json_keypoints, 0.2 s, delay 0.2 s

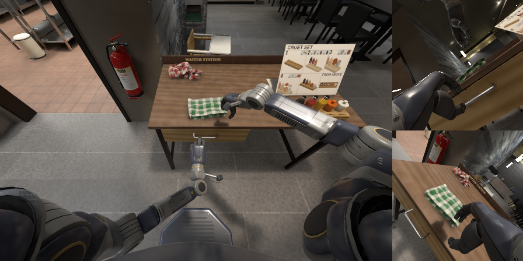R 589 -156 933, 7 1 -100, 93 36 8, 46, tips 15 17 124, 24 77 125, 6 77 125, -10 40 66, -21 39 60. L 493 -28 774, 82 -3 -57, -57 1 -82, 28, tips 15 -25 124, 24 -68 126, 7 -68 126, -10 -40 66, -21 -39 60. Base. Head 0 54. Camera 106 -1 1452, 58 0 -81, 0 -100 0
{"right": {"points": [579.7, -157.4, 1052.8, 558.2, -167.5, 930.7, 619.2, -143.8, 935.6], "thumb": [15.0, 16.9, 124.0], "index": [23.9, 77.5, 125.0], "middle": [6.4, 77.5, 125.2], "ring": [-9.9, 40.2, 66.1], "little": [-21.3, 38.9, 59.6]}, "left": {"points": [394.7, -24.6, 842.1, 479.6, -27.4, 754.1, 506.8, -28.1, 793.2], "thumb": [15.2, -25.4, 124.4], "index": [23.5, -68.0, 125.6], "middle": [6.6, -68.3, 125.6], "ring": [-10.0, -40.2, 66.3], "little": [-21.3, -39.4, 59.7]}, "base": [0.0, 0.0, 0.000], "head": [0.000, 0.949]}

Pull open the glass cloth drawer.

{"right": {"points": [610.7, -160.5, 1053.2, 580.9, -173.3, 933.1, 641.2, -147.1, 933.3], "thumb": [15.1, 16.8, 124.0], "index": [23.8, 77.5, 125.0], "middle": [6.4, 77.8, 125.1], "ring": [-9.9, 40.3, 66.2], "little": [-20.8, 39.0, 59.3]}, "left": {"points": [426.9, -44.5, 815.8, 514.8, -45.0, 730.7, 540.8, -45.0, 771.1], "thumb": [15.3, -25.1, 124.4], "index": [23.5, -67.9, 125.7], "ring": [-10.1, -40.0, 66.7], "little": [-21.0, -39.4, 59.8]}}
